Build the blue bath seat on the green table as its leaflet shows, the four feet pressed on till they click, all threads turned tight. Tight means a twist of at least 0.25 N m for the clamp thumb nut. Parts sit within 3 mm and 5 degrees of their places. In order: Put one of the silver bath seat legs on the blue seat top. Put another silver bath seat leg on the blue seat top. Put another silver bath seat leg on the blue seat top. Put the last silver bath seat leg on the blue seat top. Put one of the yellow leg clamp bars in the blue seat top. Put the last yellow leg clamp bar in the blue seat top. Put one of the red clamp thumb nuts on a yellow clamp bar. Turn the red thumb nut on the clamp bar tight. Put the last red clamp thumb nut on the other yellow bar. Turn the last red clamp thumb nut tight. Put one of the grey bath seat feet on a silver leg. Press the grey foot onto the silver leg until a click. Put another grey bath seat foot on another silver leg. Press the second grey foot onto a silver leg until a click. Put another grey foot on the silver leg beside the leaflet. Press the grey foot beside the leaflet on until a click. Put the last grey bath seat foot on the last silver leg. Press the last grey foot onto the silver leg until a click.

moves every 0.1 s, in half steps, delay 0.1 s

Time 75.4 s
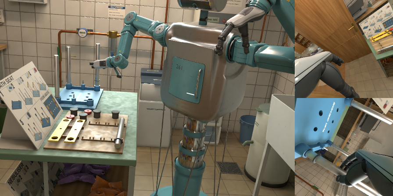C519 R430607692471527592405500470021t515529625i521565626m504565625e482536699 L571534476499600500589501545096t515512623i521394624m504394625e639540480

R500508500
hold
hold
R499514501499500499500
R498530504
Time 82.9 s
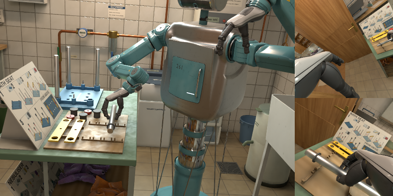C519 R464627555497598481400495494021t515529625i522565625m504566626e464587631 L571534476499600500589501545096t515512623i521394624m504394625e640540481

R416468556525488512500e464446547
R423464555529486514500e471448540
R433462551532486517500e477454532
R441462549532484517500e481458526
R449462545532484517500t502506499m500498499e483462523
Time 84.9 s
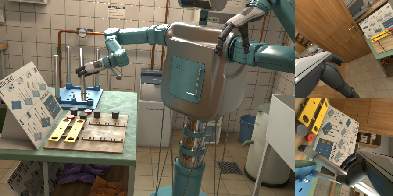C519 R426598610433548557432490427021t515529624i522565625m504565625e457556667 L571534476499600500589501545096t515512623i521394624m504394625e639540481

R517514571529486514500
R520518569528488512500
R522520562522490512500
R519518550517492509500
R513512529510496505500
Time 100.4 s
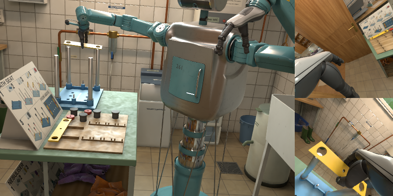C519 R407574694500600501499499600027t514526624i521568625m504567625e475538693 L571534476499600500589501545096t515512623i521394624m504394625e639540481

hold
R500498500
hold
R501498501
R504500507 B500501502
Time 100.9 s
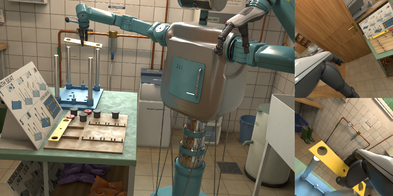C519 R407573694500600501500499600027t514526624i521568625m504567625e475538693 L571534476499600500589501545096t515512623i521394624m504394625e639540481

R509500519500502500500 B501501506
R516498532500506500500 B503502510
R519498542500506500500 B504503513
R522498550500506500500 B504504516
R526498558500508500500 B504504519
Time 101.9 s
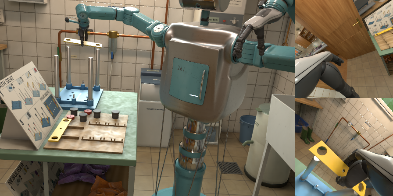C519 R407573694499600501500499600027t515525624i521569625m504566625e479526685 L585534471499600500583501555096t515512623i521394624m504394625e653540483

R521500546500506500500 B504504515
R517500536500504500500 B503503512
R512498525 B502502508
R505498514501502499500
hold
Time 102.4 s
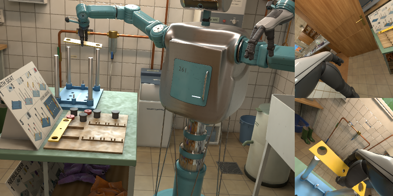C519 R407573694499600501499499600027t515525624i521569625m504566625e480524682 L590534469499600500581501559096t515512623i521394624m504394625e657540484

hold
hold
hold
R500502500492500497500
R500504500483500494500
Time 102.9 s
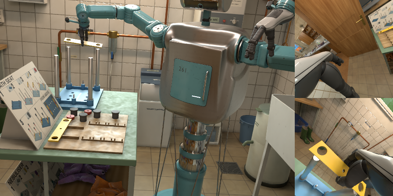C519 R407573694501600499500501600027t515525624i521569625m504566625e479524682 L590534469500600500581501559096t515512623i521394624m504394625e657540484

R499506499473502492500
R499508499471502492500
R499508499472502490500
R500508500475500490500
R500506500478500493500
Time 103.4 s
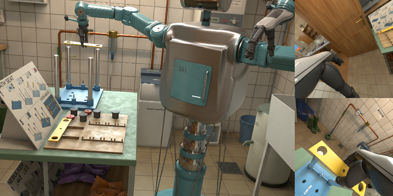C519 R407576693509597475502525597027t515526624i521569625m504566625e476528681 L590534469499600500581501559096t515512623i521394624m504394625e657540484

R500506500485500495500
R500510500492502497500
R500514500
R500510500499500499500
hold
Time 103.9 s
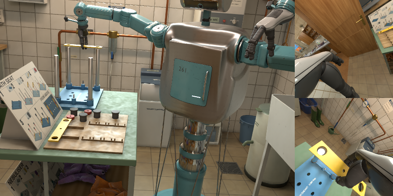C519 R407578693511594467503533594027t515526624i521569625m504566625e475530680 L590534469500600500581501559096t515512623i521394624m504394625e657540484

hold
hold
R500502500
R500504500499500501500
R500506500
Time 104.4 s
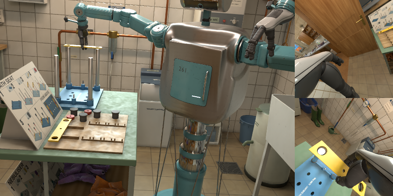C519 R407579693511594467503533594027t515526624i521569625m504566625e475530680 L590534469500600500581501559096t515512623i521394624m504394625e657540484

R500508500
R500508500
R500506500
R500506500
R500506500
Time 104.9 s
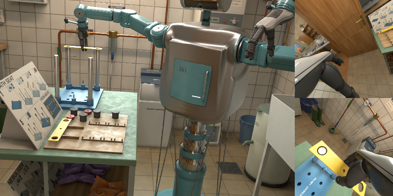C519 R407581693511594467503533594027t515526624i521569625m504566625e475530680 L590534469500600500581501559096t515512623i521394624m504394625e657540484

R500506500
R500508500
R500508500t500505499
R500506500
hold
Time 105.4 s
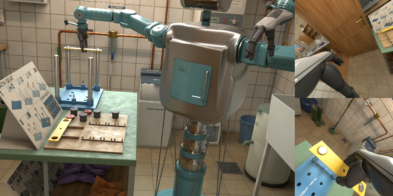C519 R407583693511594467503533594027t515526624i521569625m504566625e475531681 L590534469500600500581501559096t515512623i521394624m504394625e657540484

hold
hold
R500518500
R500540500
R500560500
R500574500
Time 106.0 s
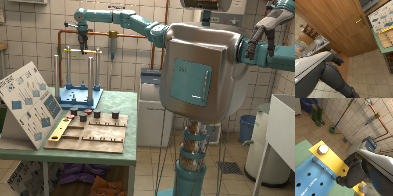C519 R407589693511594467503533594027t515526624i521569625m504566625e475532681 L590534469500600500581501559096t515512623i521394624m504394625e657540484

R500590500
R500600500
R500604500
R500602500
R500592500
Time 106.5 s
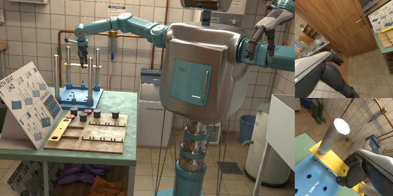C519 R407617693511593466503534594027t515526624i521568625m504566625e470539678 L590534469499600500581501559096t515512623i521394624m504394625e657540484

R500578500
R501560501
R501544501
R500530500
R500520500
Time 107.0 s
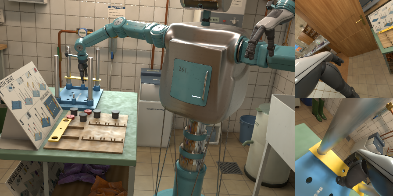C519 R407631693511594466503534594027t515526624i521568625m504566625e466544674 L590534469499600500581501559096t515512623i521394624m504394625e657540484

R500516500
R501514501
R499516499
R499520496500500500500
R500526494t501508499m500499500
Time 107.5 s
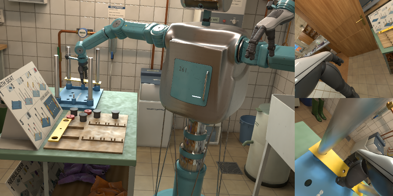C519 R407634694510594468504532595027t515523624i521563624m504566625e464545673 L591534469499600500581501559096t515512623i521394624m504394625e657540484

R500528492
R499526490
hold
R501524486
hold
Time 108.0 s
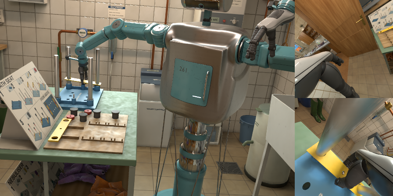C519 R407635695509595469504531595028t515520625i521559622m504565625e464546672 L591534469499600500581501559096t515512623i521394624m504394625e657540484

hold
R500518489t501509499i500503502
R500514492t500503500i500501501
R500508494t500499500i500501500m500501500
R499504496t500499500m500502500
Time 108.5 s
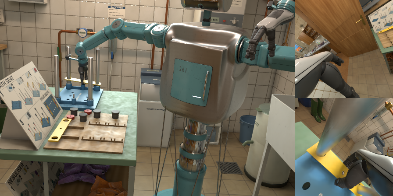C519 R407635695510594468503532595030t514518625i521559622m504566625e464546672 L590534469499600500581501559096t515512623i521394624m504394625e657540484

R499502496t500499500i500503501m500503500
R500500497t500498500i500504501m500503500
Rt500496499i500509502m500507500
Rt501493499i500520503m500512500
Rt501493499i501526502m500513500
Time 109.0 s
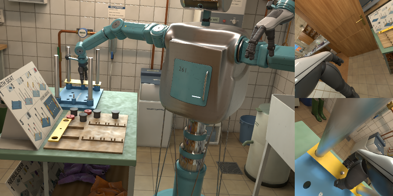C519 R407635694510594467503533594043t515514625i521570624m504574625e464546672 L590534469500600500581501559096t515512623i521394624m504394625e657540484

Ri501523500
Rt500498500i500509500
Ri500497500m500502500
Rt500501500
Ri500495501
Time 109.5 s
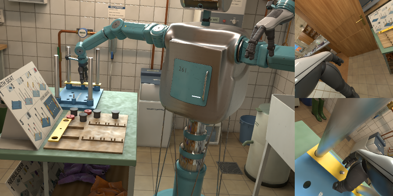C519 R407635694510594467503533594059t515510624i521585625m504583625e464546672 L590534469500600500581501559096t515512623i521394624m504394625e657540484

hold
R500492500
R500474500t500504500i500497500m500499500
R500456492500498500500t500501500i500499500
R500442476500494500500t500502500i500499500
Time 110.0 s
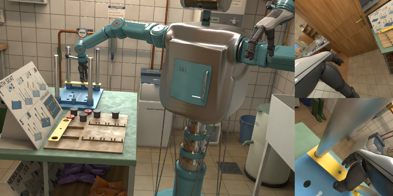C519 R407630694510594467503533594055t515512624i521582626m504583625e466543675 L590534469500600500581501559096t515512623i521394624m504394625e657540484

R498438453501488501500t500506500i500496500m500497500
R495442426501480504500t500501500i500499500m500500501
R494450405503474506500m500499500e521482516
R496456395503470506500e511490509
R497460391503470506500e501498501
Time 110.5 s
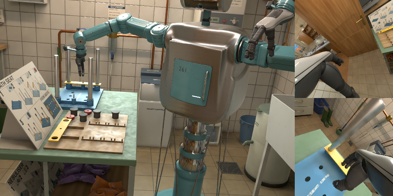C519 R406615674512595472484530594052t515514624i521581626m504581625e472537679 L590534469500600500581501559096t515512623i521394624m504394625e657540484

R499464390503470506500t500499500
R502466387503472506500
R505470387503472506500
R506472388503470506500
R509474389503470506500
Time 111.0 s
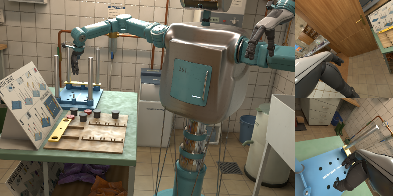C519 R406606642513597479455524586053t515513624i521581626m504581625e468538676 L590534469500600500581501559096t515512623i521394624m504394625e657540484

R510476387501472504500
R512478386501472504500
R513480387503472506500
R516482387503472506500
R517484386503472506500
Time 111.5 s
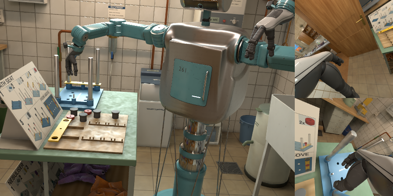C519 R409601616513598485435520574053t515513624i521581626m504581625e459544666 L590534469500600500581501559096t515512623i521394624m504394625e657540484

R520486386503474506500
R520488386503474506500
R520492386503472506500
R520498386504472504500e471522418
R520504386503470506500
